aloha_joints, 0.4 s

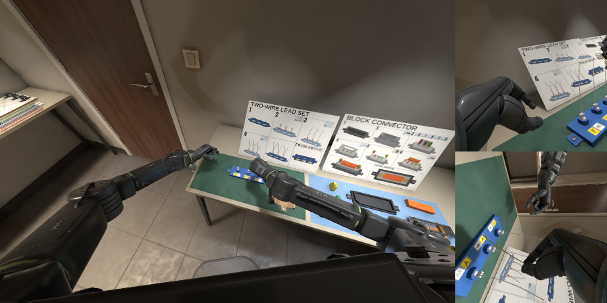R joints 14 51 -51 118 -13 -42 13, 493 -184 127, 66 -31 -69, 56 82 17, 0, tips 13 32 105, 14 42 105, 5 37 61, -8 34 54, -18 33 49. L joints 53 23 -86 56 -4 24 92, 593 -4 97, 3 -69 -73, -73 48 -48, 8, tips 13 -24 105, 13 -54 105, 5 -37 62, -8 -34 55, -18 -33 50. Torso joints 831. Base. Camera 130 -9 696, 63 -7 -77, -11 -99 0
[0.926, 0.404, -1.495, 0.978, -0.069, 0.425, 1.598, 0.10, 0.013, -0.024, 0.105, 0.013, -0.054, 0.105, 0.005, -0.037, 0.062, -0.008, -0.034, 0.055, -0.018, -0.033, 0.050, 0.242, 0.885, -0.883, 2.063, -0.228, -0.726, 0.227, 0.00, 0.013, 0.032, 0.105, 0.014, 0.042, 0.105, 0.005, 0.037, 0.061, -0.008, 0.034, 0.054, -0.018, 0.033, 0.049, 0.831, 0.000, 0.000, 0.000]

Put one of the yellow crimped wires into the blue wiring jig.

[0.926, 0.404, -1.495, 0.978, -0.069, 0.425, 1.598, 0.11, 0.013, -0.024, 0.105, 0.013, -0.054, 0.105, 0.005, -0.036, 0.061, -0.008, -0.034, 0.055, -0.018, -0.033, 0.050, 0.370, 0.700, -1.057, 1.941, -0.503, -0.687, -0.083, 0.00, 0.013, 0.035, 0.104, 0.014, 0.043, 0.105, 0.005, 0.037, 0.061, -0.008, 0.034, 0.054, -0.018, 0.033, 0.049, 0.831, 0.000, 0.000, 0.000]
